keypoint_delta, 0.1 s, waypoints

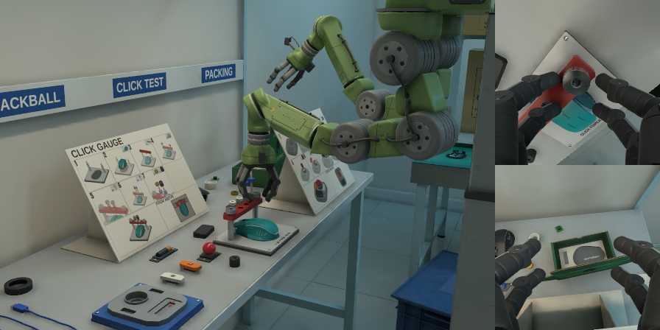R 116 197 1882, -57 74 35, 53 0 85, 74, tips 18 -45 146, 18 45 147, -18 45 147, -18 -45 147. L 33 462 1431, 0 100 1, 98 0 22, 36, tips 18 25 146, 18 -26 147, -18 -25 147, -18 25 147. Base. Camera 562, 0 25 97, 100 -1 0

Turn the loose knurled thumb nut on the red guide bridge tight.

R500500501503500502498500495t500500500i500500500m500499500r500500500 L508500504482499522515499477t500500500i500500500m500500500r500499500 B500500500
